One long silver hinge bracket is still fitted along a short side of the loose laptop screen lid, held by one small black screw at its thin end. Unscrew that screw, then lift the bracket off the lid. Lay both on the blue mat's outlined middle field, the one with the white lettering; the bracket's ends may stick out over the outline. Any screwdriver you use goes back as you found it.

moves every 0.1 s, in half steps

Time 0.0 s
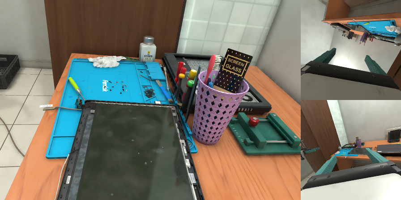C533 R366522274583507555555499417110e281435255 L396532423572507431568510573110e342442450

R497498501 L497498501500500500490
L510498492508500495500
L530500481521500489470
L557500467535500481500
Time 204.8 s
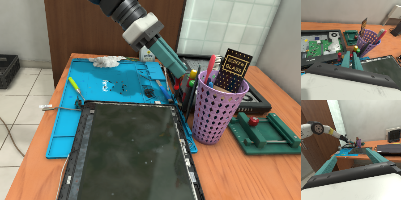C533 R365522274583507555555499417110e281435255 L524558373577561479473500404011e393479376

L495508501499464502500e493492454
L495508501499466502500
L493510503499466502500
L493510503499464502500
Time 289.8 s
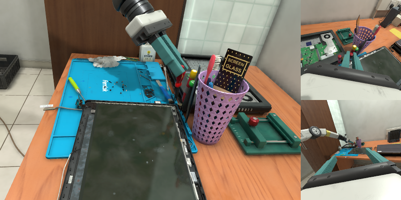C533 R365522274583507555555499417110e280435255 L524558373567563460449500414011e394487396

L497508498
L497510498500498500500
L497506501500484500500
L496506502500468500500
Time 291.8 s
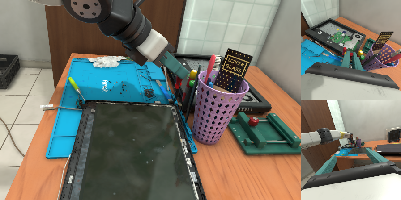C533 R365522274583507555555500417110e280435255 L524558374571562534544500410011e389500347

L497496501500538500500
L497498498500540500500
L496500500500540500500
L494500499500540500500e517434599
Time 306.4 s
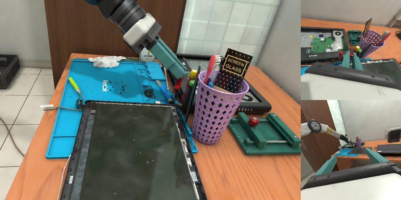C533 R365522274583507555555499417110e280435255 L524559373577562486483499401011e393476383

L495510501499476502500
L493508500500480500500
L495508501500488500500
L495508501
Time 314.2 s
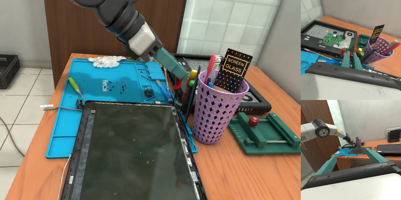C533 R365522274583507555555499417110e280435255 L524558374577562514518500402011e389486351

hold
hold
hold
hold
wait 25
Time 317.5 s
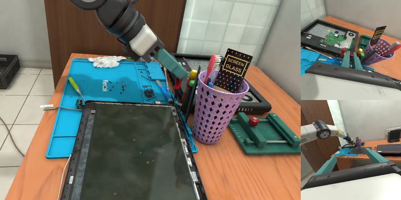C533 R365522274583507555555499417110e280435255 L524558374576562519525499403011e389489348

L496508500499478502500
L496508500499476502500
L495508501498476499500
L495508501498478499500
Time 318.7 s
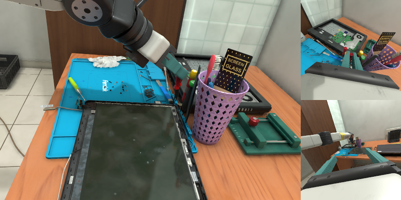C533 R365522274583507555555499417110e280435255 L524558374568562539550500413011e389506349

hold
hold
hold
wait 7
L495508501497500501500
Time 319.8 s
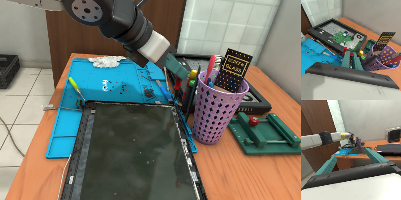C533 R365522274583507555555499417110e280435255 L524558374568562539550500413011e389506349

L497508501497504501500
L497508501497510501500
L497508501497518501500
L496508502497524501500
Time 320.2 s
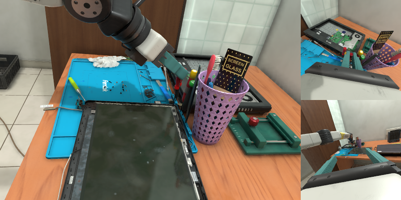C533 R365522274583507555555499417110e280435255 L524558374571562533542499409011e388502346

L495508501497530501500
L495510501497534501500
L495512501499536502500
L495512501498536503500e518436581
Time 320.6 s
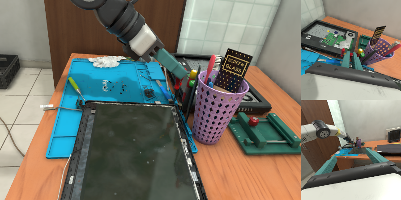C533 R365521274583507555555499417110e280435255 L524558374578561514518499402011e390485352

L494512499500532504500e516456585
L494510499500526504500e512474573
L494508499
L491510499499506502500
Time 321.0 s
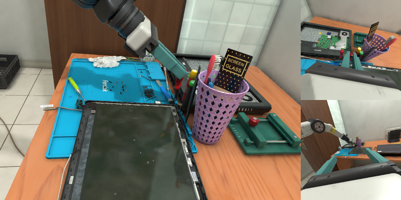C533 R365522274583507555555499417110e280435255 L524558374578562500501499400011e392477366

hold
L493510500
hold
hold
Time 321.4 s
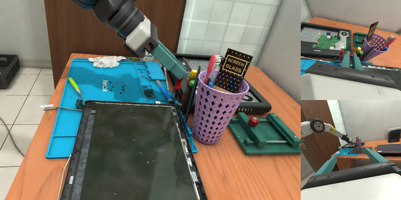C533 R365522274583507555555499417110e280435255 L524558374579562500500499400011e392476368

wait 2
L493504500
L493500500
L493494500
L493490500499502502500
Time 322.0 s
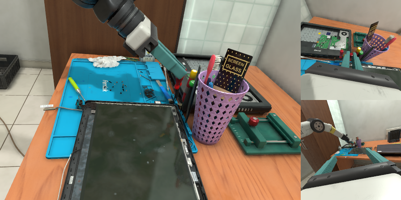C533 R366522274583507555555499417110e280435255 L524558374578562499500499400011e392476367

L496490500499512502500
L496492500500524500500
L497494501500536500500
L497494501498544499500
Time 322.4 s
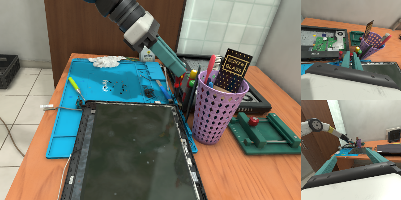C533 R365521274583507555555499417110e280435255 L524557373577563487484499401011e392475377

L498494499498546499500
L498496499498542499500
L495498497500532500500
L496496500500522500500
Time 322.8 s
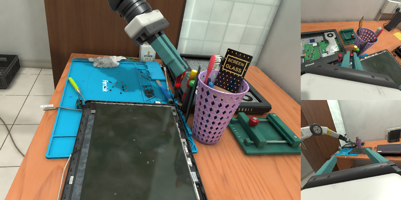C533 R366522274583507555555499417110e280435255 L524557373569563465455499410011e394483388

L496496500498514499500
L497500501500510500500
L497496498
hold
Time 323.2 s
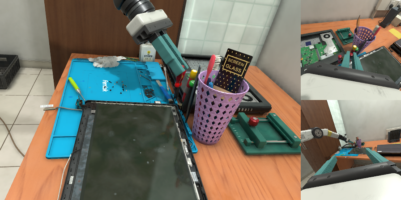C533 R366522275583507555555499417110e280435255 L524557373566563459448499414011e395488390

hold
L497496501
hold
hold
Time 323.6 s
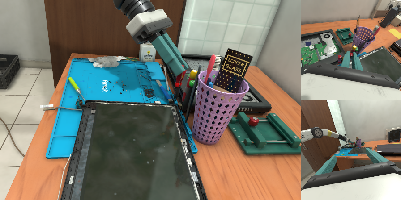C533 R366522274583507555555499417110e280435255 L524557373566563459448499414011e395488390

L493498500499500495500
L496500500
L497500501499498497500
L497502501
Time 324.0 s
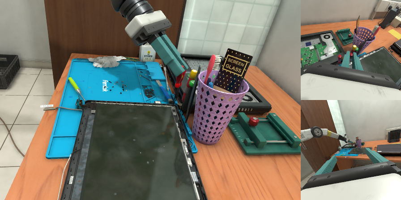C533 R366522274583507555555499417110e280435255 L524558373568561459449499414011e395487391

L496498500501500498500
hold
hold
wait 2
L496498500
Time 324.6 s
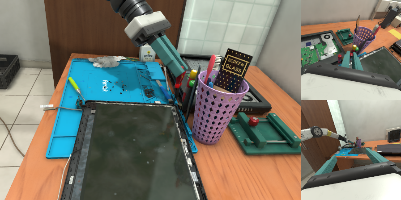C533 R366522274583507555555499417110e280435255 L524558373568561459449500414011e395486391

L496500500
L496502500
L496504500
L496506500
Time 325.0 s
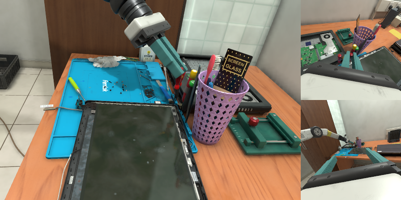C533 R365522274583507555555499417110e280435255 L524558373568561459449500414011e395487391

L495508501
L495512501
L495514501
L495514501500494500500
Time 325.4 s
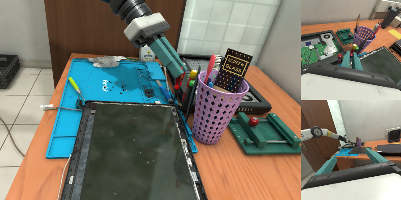C533 R365521274583507555555499417110e280435255 L524558373569560459449500414011e395487392

L495514501500488500500
L497514501501480503500
L496514502501474503500
L495514501502470501500e497476466
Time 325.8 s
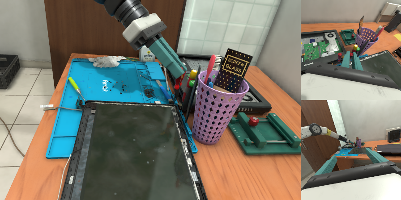C533 R365522274583507555555499417110e280435255 L524558373574560468461499408011e394480389

L495514501502470501500
L495514501501470503500
L493514503501472503500
L492514505499478502500
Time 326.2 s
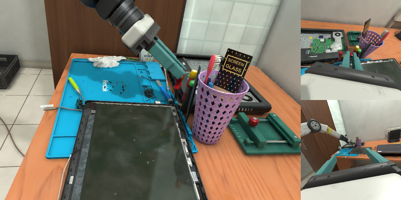C533 R365522274583507555555499417110e280435255 L524558373579560486482500402011e393475382

L492514505499484502500
L492514505499490502500
hold
hold
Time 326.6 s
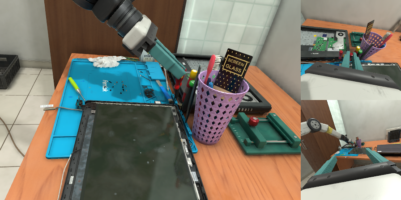C533 R365522274583507555555499417110e280435255 L524558373580560491489499401011e393474381

hold
hold
hold
hold
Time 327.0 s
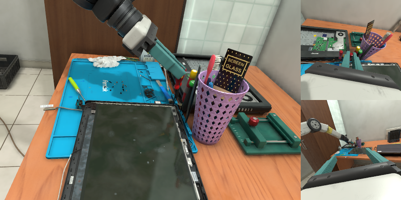C533 R365522274583507555555499417110e280435255 L524558373580560491489499401011e393474381

L493514500
hold
hold
hold
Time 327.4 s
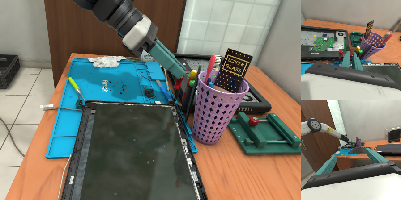C533 R365522274583507555555499417110e280435255 L524558373580560491489500401011e393474381

hold
hold
hold
hold
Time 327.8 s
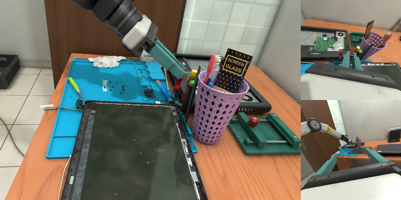C533 R365522274583507555555499417110e280435255 L524558373580560491489500401011e393474381

hold
hold
hold
hold
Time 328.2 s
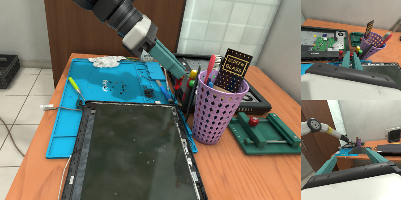C533 R365522274583507555555499417110e280435255 L524558373580560491489500401011e393474381

hold
hold
hold
hold
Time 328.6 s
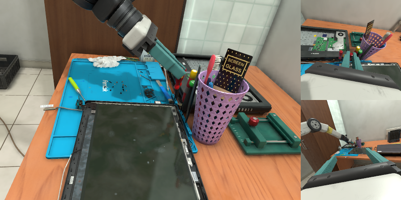C533 R365522274583507555555499417110e280435255 L524558373580560491489500401011e393474381

hold
hold
hold
hold
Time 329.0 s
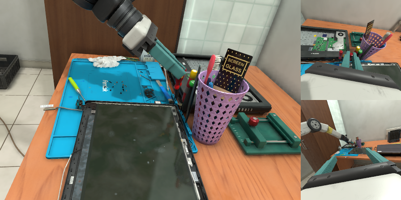C533 R365522274583507555555499417110e280435255 L524558373580560491489500401011e393474381

hold
hold
hold
hold
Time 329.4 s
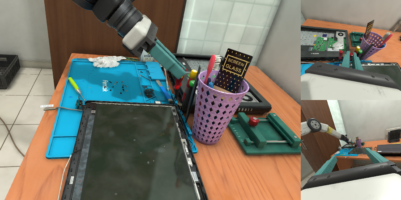C533 R365522274583507555555499417110e280435255 L524558373580560491489500401011e393474381

hold
hold
hold
hold
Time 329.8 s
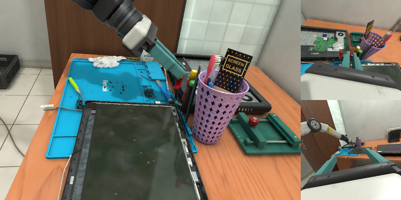C533 R365522274583507555555499417110e280435255 L524558373580560491489500401011e393474381

hold
hold
hold
hold
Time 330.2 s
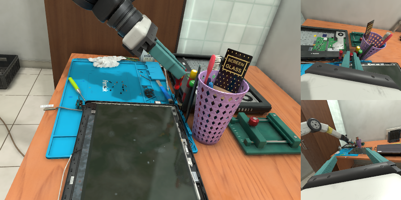C533 R365522274583507555555499417110e280435255 L524558373580560491489500401011e393474381

L492514502
hold
hold
hold
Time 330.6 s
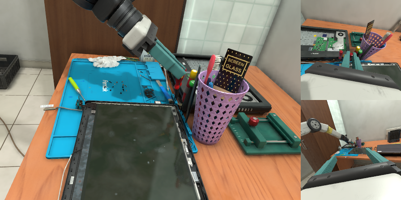C533 R365522274583507555555499417110e280435255 L524558373580560491489499401011e393474381

hold
hold
L493510503
L495504501
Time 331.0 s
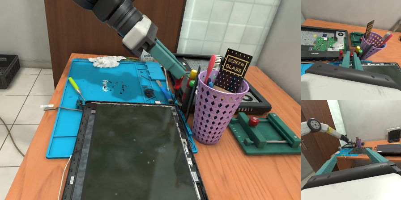C533 R365522274583507555555499417110e280435255 L524558373580560491489499401011e393474381

L495500501
L495496501
L496492500502496501500
L496490500502494501500
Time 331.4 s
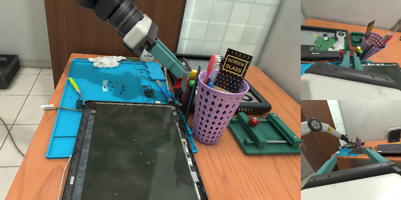C533 R366522274583507555555499417110e280435255 L524558374579561492490499400011e392474377

L495494501500486500500
L494498506500476500500
L495498501500472500500
L494494499501474498500
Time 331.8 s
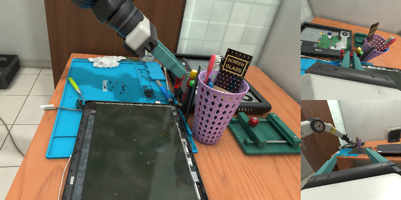C533 R366522274583507555555499417110e280435255 L524558374579561504505499400011e391477362

L496494500501480498500
L497496501501486498500
hold
hold
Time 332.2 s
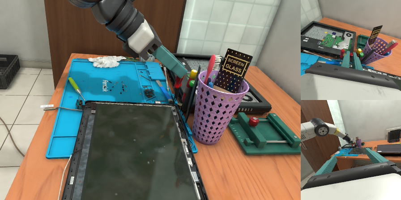C533 R365522274583507555555499417110e280435255 L524557374579561512516499401011e389483352

hold
hold
L495498501
hold
hold
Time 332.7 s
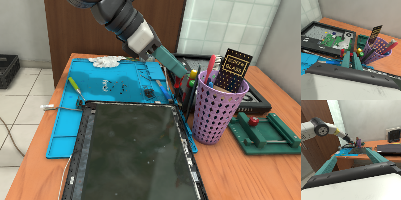C533 R365522274583507555555499417110e280435255 L524557374579561512516500401011e389483352

hold
hold
L496498502
hold
L496498502
L496498502
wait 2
L496498502498500499500
L498498503497500498500
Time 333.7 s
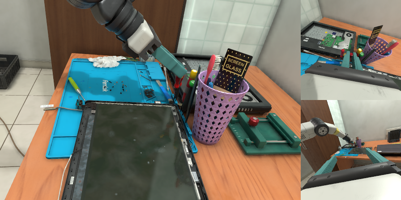C533 R365522274583507555555499417110e280435255 L524558374579561512516499401011e389483352

L498500503
hold
hold
hold
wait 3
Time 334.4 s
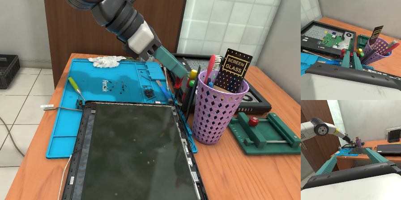C533 R365522274583507555555499417110e280435255 L524558374579560511516498401011e390482353

L496498500
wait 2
L495500501
L495502501
L495502501
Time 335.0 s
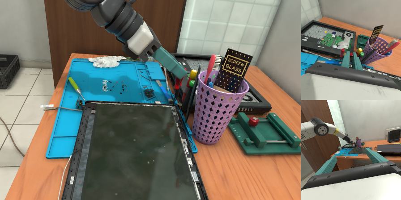C533 R365522274583507555555499417110e280435255 L524558374579560512516498401011e390482353

L495504501
L495506501
L496508502499506502500
L496508502499512502500
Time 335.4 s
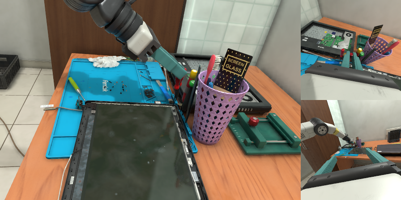C533 R365522274583507555555499417110e280435255 L524558374579560510514498401011e390481355

L495510504499520502500
L493510503499526502500
L493508503499532502500e512488603
L496506502499536502500e510506581
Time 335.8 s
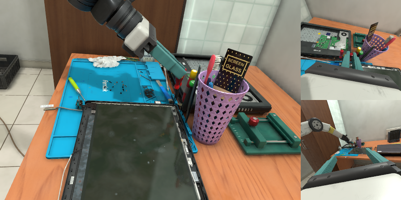C533 R365521274583507555555499417110e280435255 L524558374580560496496498400011e392474375

L496506500502538501500e508518561
L498504499502538501500e508528545
L497504501500538500500e508538533
L496504500501536498500
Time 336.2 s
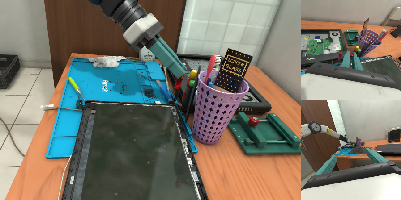C533 R365522274583507555555499417110e280435255 L524558373575560473468497405011e394479387

L496504500501530498500
L496504500503524499500
L497504501503518499500
L497504501503512499500
